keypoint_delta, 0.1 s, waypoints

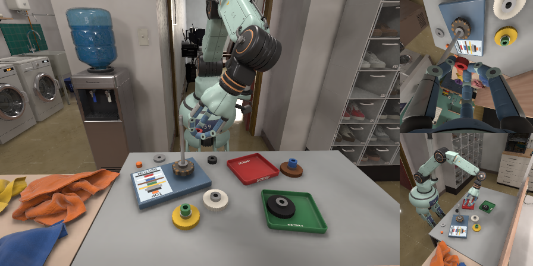R -7 258 500, -50 85 16, -21 5 -98, 15, tips 0 -30 155, 7 5 146, -6 5 145. Base. Camera 480, 0 46 89, 100 0 0

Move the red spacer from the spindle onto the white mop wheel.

R511524488498500488504499515t500514496i495494496m506494496 B500500500
